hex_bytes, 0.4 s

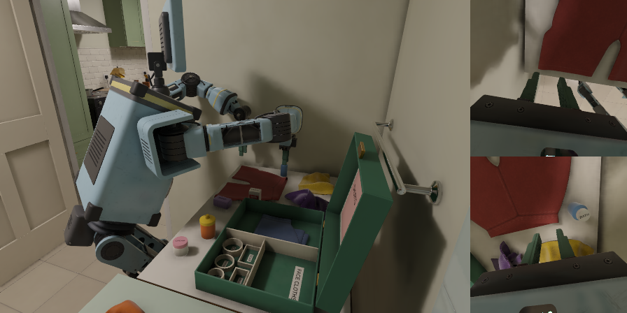R 234 477 1177, -1 100 0, 36 0 93, 30. L 39 486 1324, 2 100 5, -42 5 -91, 36. Base. Camera 1389, 0 36 93, 100 0 0

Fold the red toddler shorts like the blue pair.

7F980B867800800800B9F8067DF85E7FF7FA733AC2800800800
